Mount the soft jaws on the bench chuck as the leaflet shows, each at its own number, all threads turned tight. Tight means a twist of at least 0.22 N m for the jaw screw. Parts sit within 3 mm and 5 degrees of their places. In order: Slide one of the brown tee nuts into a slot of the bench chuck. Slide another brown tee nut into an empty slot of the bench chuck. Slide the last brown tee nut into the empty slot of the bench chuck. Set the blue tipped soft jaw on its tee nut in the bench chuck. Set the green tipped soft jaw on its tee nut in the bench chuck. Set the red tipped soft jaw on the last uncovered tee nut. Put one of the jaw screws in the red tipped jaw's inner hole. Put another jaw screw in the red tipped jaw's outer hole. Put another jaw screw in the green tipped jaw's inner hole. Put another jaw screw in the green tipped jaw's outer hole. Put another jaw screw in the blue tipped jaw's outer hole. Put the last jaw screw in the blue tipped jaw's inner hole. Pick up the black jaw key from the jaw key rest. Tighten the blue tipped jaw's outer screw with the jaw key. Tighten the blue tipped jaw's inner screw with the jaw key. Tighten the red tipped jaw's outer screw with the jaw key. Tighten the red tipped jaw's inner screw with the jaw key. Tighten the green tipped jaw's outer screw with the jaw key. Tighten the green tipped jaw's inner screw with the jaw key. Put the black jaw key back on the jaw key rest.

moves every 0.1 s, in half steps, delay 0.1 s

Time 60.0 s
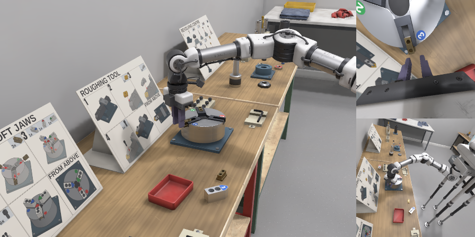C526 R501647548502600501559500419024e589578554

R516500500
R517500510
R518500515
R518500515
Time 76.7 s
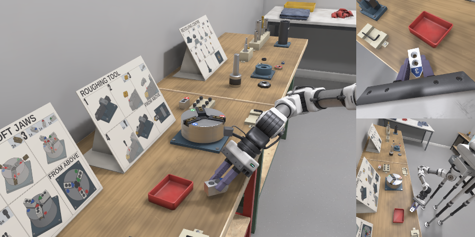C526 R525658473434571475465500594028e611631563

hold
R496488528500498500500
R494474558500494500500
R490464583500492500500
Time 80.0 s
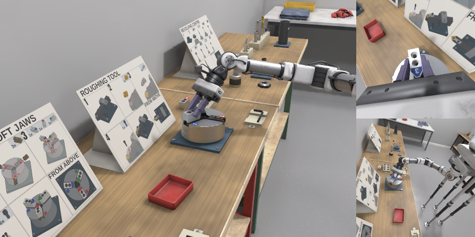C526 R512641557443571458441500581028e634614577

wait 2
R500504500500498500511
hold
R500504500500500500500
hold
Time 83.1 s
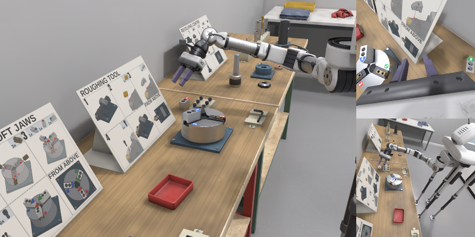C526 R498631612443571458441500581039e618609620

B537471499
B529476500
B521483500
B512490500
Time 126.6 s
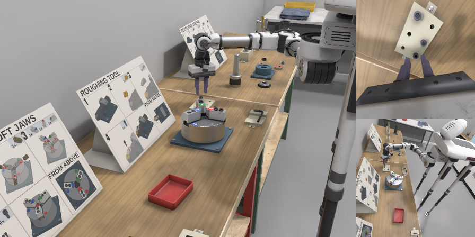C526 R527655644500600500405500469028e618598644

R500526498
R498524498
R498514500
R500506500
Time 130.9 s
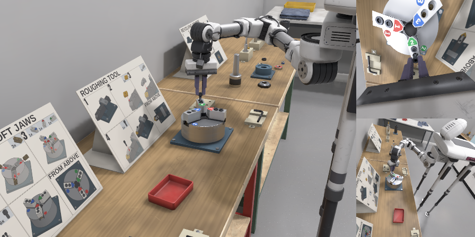C526 R522632583500600500401500488014e592583639

R500510500
R500508500
hold
hold
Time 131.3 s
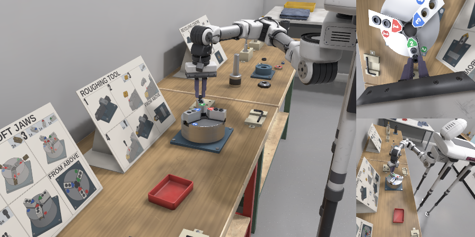C526 R522635583500600500401500488014e592584640

hold
R502506500
R502512500
R500516500
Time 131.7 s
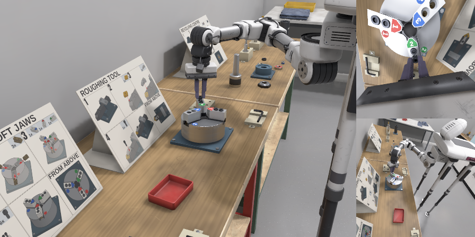C526 R522636583500600500401500488014e592584640

R500516500500500500511
hold
hold
R500502500
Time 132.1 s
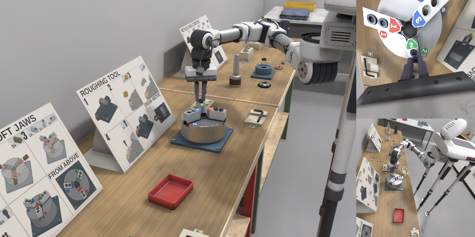C526 R522638583500600500401500489016e592585640

hold
hold
R502498502500498500500
R502480514500482500500
R506466531500464500500
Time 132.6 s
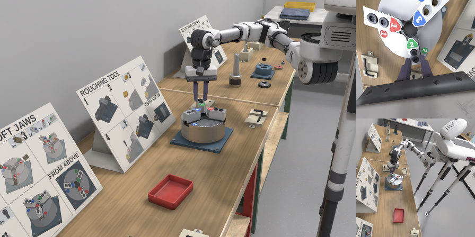C526 R522638584500600500401500486025e592585640

R511488560500446500503
R516522587500434500500
R517552595500428500500
R515564591502426500500
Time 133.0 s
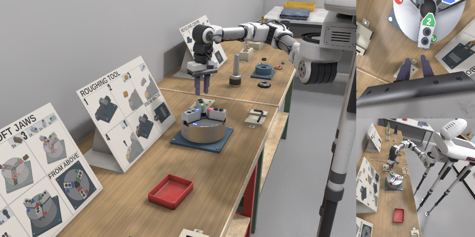C526 R525638598500600500415500447028e601588642

R515568589502428500500
R514566583502430500500
R513554566502438500500
R509538548502452500500
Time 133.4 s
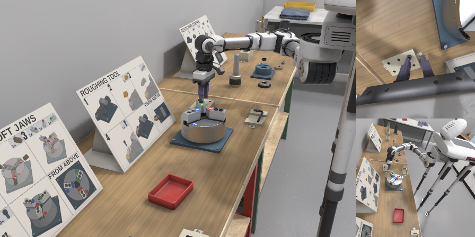C526 R528652616500600500453500412028e613598644

R504518525500474500500
R501504508500490500500
R500500500
hold
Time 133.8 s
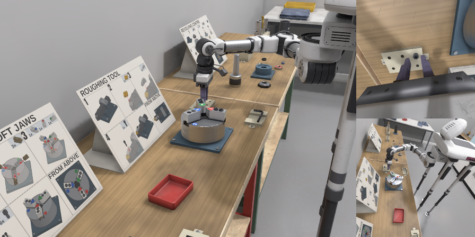C526 R529656621500600500469500405028e616600644

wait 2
R498510500500500500497
R498522500
R500528500
R500524500
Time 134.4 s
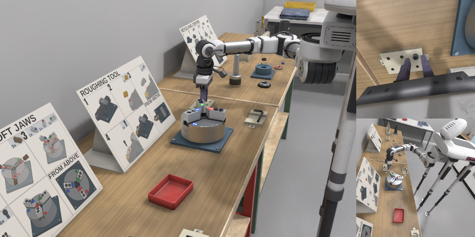C526 R529658621500600500469500405028e616601644

R500514500
hold
hold
R500500500500500500476
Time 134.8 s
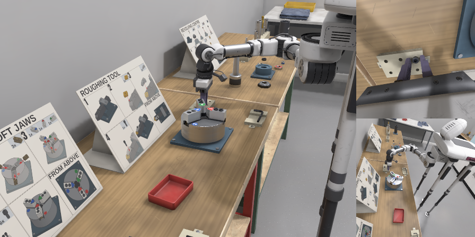C526 R529661621500600500469500405025e616603644

hold
hold
hold
R500498500
R500488500
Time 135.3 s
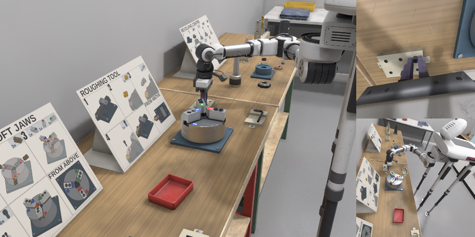C526 R529661621500600500469500405014e616603644

R500474500
R500468500e496494499
R500470500e496494499
R500484500e496494499
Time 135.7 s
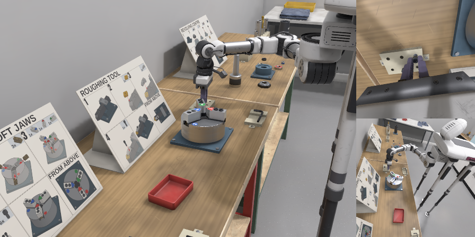C526 R529657621500600500469500405014e616601644

R500494500e496496499
Re498500500
hold
R500496498
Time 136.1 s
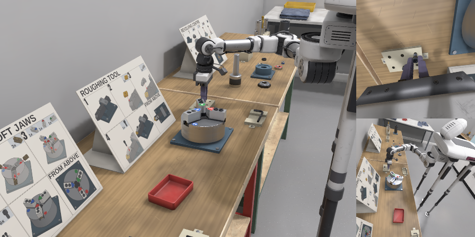C526 R529654621500600500469500405014e616601644

R496474487500492500500
R492450473500484500500
R485436449500476500500
R480432430500470500500
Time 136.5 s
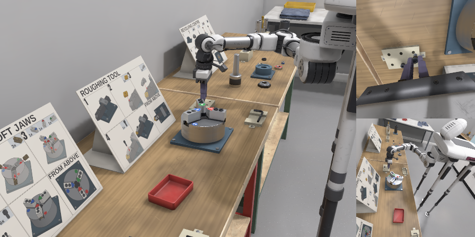C526 R528649618500600500474500403014e614598644

R479432420500466500500
R478432418500466500500
R476436416500466500500
R474444411500466500500
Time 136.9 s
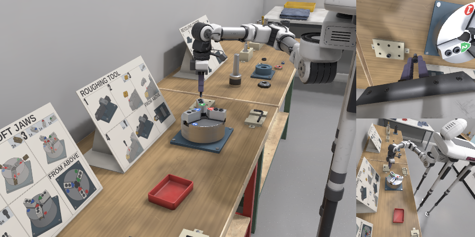C526 R523634602500600500498500400014e603590643

R475462407500466500500
R472480401498466500500
R470494397498468500500
R470504397500468500500
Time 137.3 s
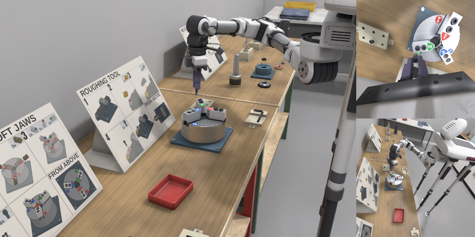C526 R518626582500600500523500403014e586584638

R474508401500468500500
R476510412500470500500
R483516439498480500500
R489520466
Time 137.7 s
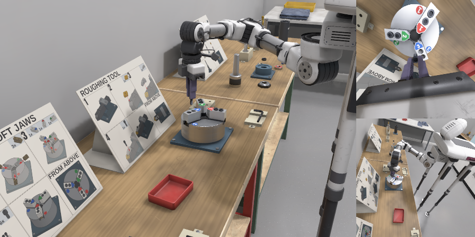C526 R512627561500600501545500411014e569583629

R496514485
R501506496500500502500
hold
hold
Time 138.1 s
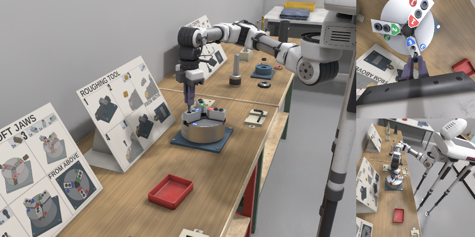C526 R510630556500600500548500413014e565585627

R498502500
R498506500
R498512500
R500516500
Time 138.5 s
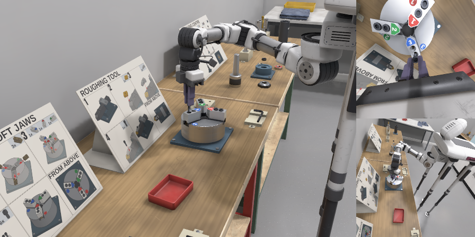C526 R510630556500600500548500413014e565585627

R500516500
R500514500
R500510500
R500508500
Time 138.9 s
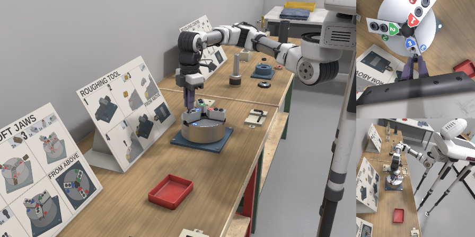C526 R510634556500600500548500413014e565586627

hold
hold
hold
R500506500
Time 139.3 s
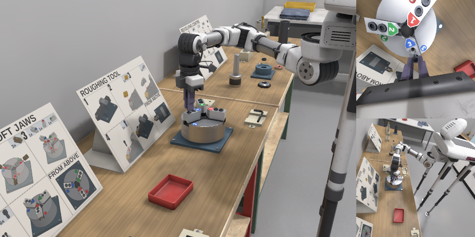C526 R510635556500600500548500413014e565587627

R500514500
R500516502
R500514502500500500511
R500510500
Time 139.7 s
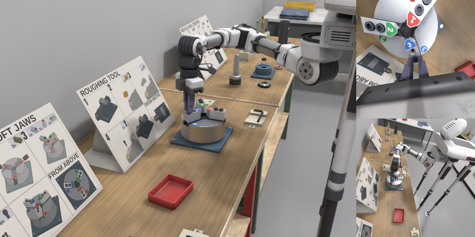C526 R510637556500600500548500413014e565588627

hold
hold
R499496504
R502480516500506500500
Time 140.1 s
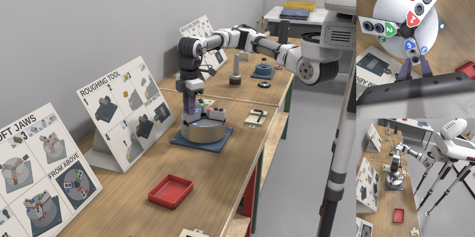C526 R510638556500600500548500413025e565589627

R505464535500514500500
R512468568500520500500
R516482599500524500503
R518494616500526500500
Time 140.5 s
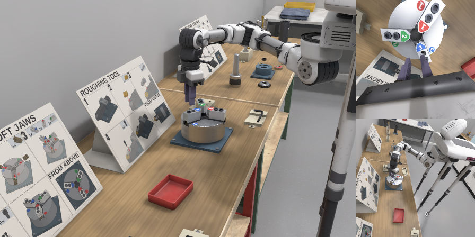C526 R512632567500600500538500408025e571586631

R519500618500526498500
R520508616500526498500
R518518614500526500500
R518534610502526500500
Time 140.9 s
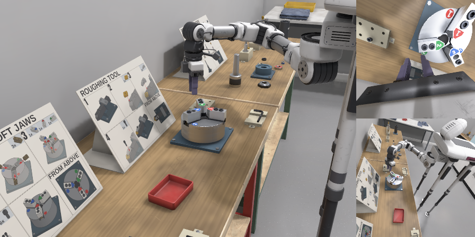C526 R516633592500600499520499402028e589588639

R517548604502526500500
R516558601500526500500
R516560601500526500500
R516560599502526500500
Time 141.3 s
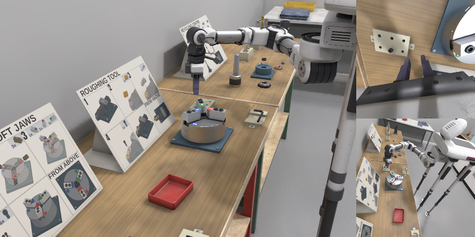C526 R520644615500600499500499400028e604593643

R517556593502526500500
R513544575500522500500e528528502
R509532552500516500500e518524501
R504516527502508500500
